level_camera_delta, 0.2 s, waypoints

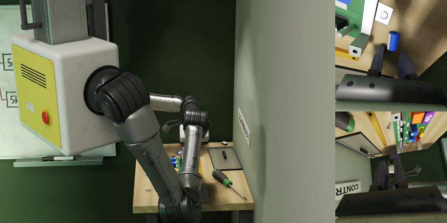R 73 751 1714, -2 75 66, -100 0 -2, 15. L 64 860 1925, -6 100 -3, -22 1 98, 30. Base. Camera 884, -1 34 94, 100 2 0

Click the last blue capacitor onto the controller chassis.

R500501499 L500492500499525499500 B500500500
